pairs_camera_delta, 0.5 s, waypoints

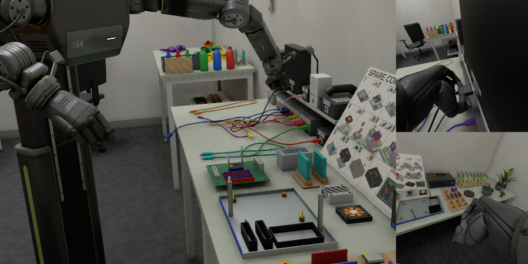R -173 15 840, 36 69 63, 78 15 -61, 8, tips 15 25 91, 15 55 92, 5 36 62, -8 34 56, -18 33 50. L 336 -161 1787, 56 74 37, 29 25 -92, 7, tips 10 -26 91, 15 -53 93, 6 -38 52, -9 -36 47, -18 -35 43. Base. Camera 519, -6 -95 -30

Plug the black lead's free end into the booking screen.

R: position x=+0 y=+0 z=+0 rotation rx=+0.1 ry=+0.0 rz=+0.0 grip=+1 index index_x=+0 index_y=+0 index_z=+0 middle middle_x=+0 middle_y=+0 middle_z=+0 ring ring_x=+0 ring_y=+0 ring_z=+0 little little_x=+1 little_y=-1 little_z=+0 | L: position x=+9 y=-3 z=-3 rotation rx=+1.3 ry=+0.9 rz=-3.7 grip=-7 thumb thumb_x=+8 thumb_y=-24 thumb_z=-17 index index_x=+7 index_y=+28 index_z=-24 middle middle_x=+0 middle_y=+0 middle_z=+0 ring ring_x=+0 ring_y=+1 ring_z=+0 little little_x=+0 little_y=+0 little_z=+0 | base forward=+0 left=+0 turn_left=+0.0
